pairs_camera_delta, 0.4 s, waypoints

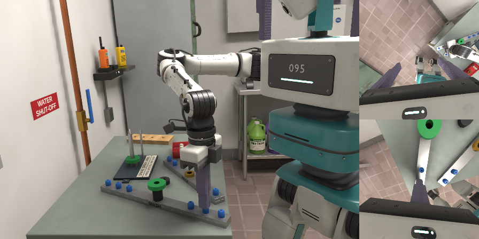R 63 212 749, 6 96 27, 54 -26 80, 0. L 197 -138 457, 6 96 28, -72 -15 67, 128. Base. Camera 459, -6 -96 -27

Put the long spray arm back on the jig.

R: position x=-33 y=-42 z=+8 rotation rx=+4.9 ry=-2.3 rz=+7.1 grip=+40 | L: position x=+0 y=+0 z=+0 | base forward=+0 left=+0 turn_left=+0.0
